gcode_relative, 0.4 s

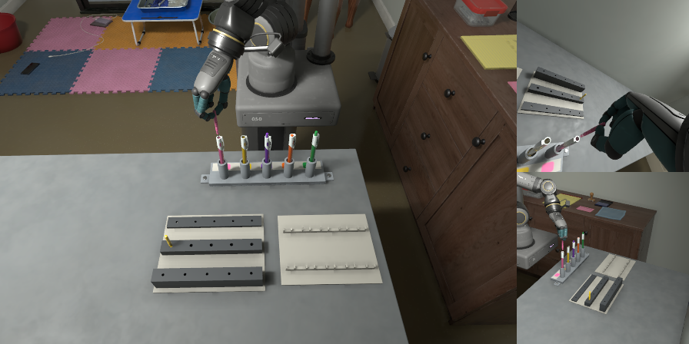R 387 -121 198, 7 -6 -100, 77 -63 10, 0, tips 15 31 90, 16 46 91, 5 37 58. Base. Camera 839 -30 602, -62 -1 -79, 0 100 -2

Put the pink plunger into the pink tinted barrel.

G91 G1 X-0.9 Y-0.4 Z-9.5
